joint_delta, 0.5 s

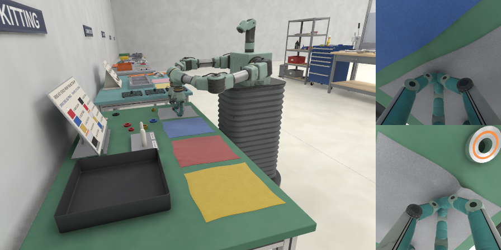R joints 90 17 -95 82 -121 103 36, 547 -57 16, 0 0 -100, -100 5 0, 0, tips 0 0 146, 9 4 140, -1 9 147. L joints 83 23 -82 84 -136 115 19, 554 106 16, 0 0 -100, 100 -5 0, 0, tips 0 4 147, 4 -5 147, -7 -4 145. Torso joints 314. Base. Camera 818 1464 481, -21 -91 -37, -97 24 -5

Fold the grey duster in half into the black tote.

R501495501499501501503504t500501496i500502500m509487489 L502505498501502502497503t500497495i491508490m508504492 B500500500
